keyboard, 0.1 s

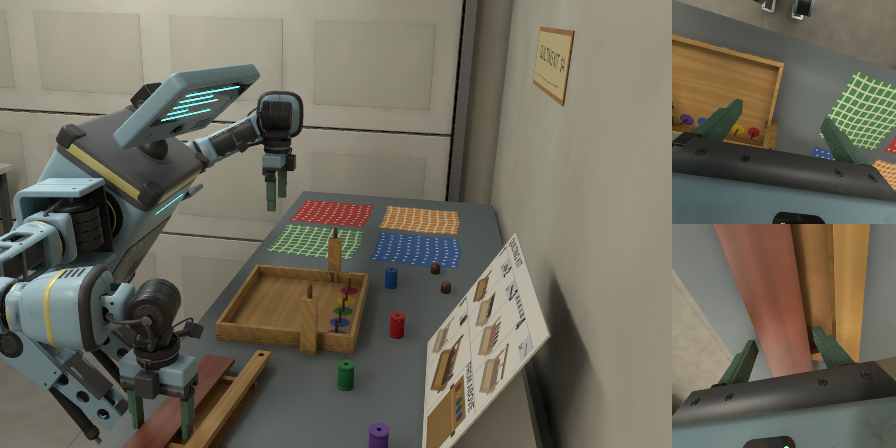R -260 639 859, 0 100 0, 97 0 -26, 77. L -133 446 1503, 0 100 0, 13 0 99, 110. Base. Camera 662, 1 32 95, 100 -3 0

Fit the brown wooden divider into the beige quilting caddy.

R> x32
